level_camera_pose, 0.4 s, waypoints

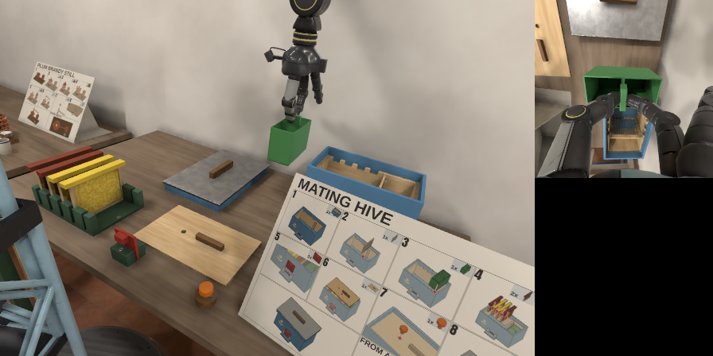R 102 222 789, 3 100 5, 45 -6 89, 6, tips 0 -17 176, 30 126 156, 0 13 175, -30 127 155. Base. Camera 514, 6 49 87, 99 -11 0
R525555447503600505545494589006t500500500i500500500m500500500r500500500 B500500500

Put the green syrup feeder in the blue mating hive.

R549539438502600505546495589000t500513494m500484493
